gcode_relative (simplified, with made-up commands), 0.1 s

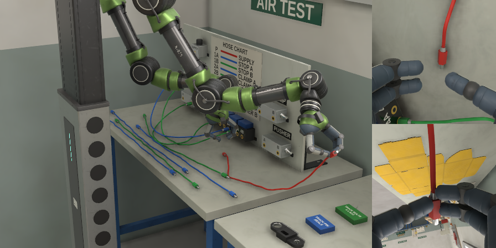R 391 -771 1103, 12 -67 -73, 99 2 14, 3, tips 0 -9 126, 12 10 131, -12 12 131. L 414 -137 926, 26 -8 -96, -91 31 -27, 24, tips 0 21 129, 12 -20 130, -12 -20 131. Base. Camera -695 -1897 1776, 44 83 -35, 88 -47 -1

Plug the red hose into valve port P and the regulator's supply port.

T1 G91 G1 X0.0 Y0.0 Z0.0 A0.0 B0.0 C0.0 S0.0
T2 G91 G1 X0.4 Y-0.6 Z-19.7 A2.4 B2.2 C1.0 S23.4
